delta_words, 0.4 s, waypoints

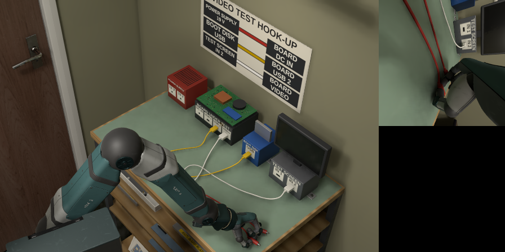R 192 1381 918, 43 82 -38, 66 0 75, 1, tips 18 35 106, 18 57 107, 6 43 67. Base. Camera 1382, 0 70 72, 100 0 0

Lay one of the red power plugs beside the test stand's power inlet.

R left 19 up 35 away 44 tipnear 3 ccw 8 tipleft 3 close 1t500502499i501497498m500501496 B500500500
